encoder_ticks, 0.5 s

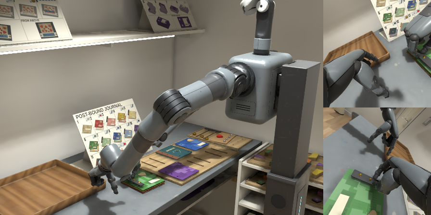R joints 66 -5 -94 55 64 -30 13, 485 265 46, -1 -3 -100, 31 95 -3, 0, tips 17 36 122, 24 56 122, 6 45 63, -14 42 56. L joints 17 85 -68 89 -5 7 105, 483 425 61, -2 -25 -97, -100 4 1, 64, tips 17 8 123, 29 -101 125, 6 -44 75, -13 -40 66. Torso joints 778. Base. Camera -516 1480 806, 55 -79 -27, -82 -58 3
2798,1987,973,2671,2772,1712,2198,0,17,36,122,24,56,122,6,45,63,-14,42,56,2240,3017,1273,3058,1991,2133,3240,64,17,8,123,29,-101,125,6,-44,75,-13,-40,66,778,0,0,2048

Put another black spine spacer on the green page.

2785,1969,968,2636,2784,1725,2175,0,17,35,122,25,57,123,6,44,68,-14,41,60,2241,3017,1273,3057,1991,2133,3240,64,17,9,123,28,-101,125,6,-44,75,-13,-40,66,778,0,0,2048
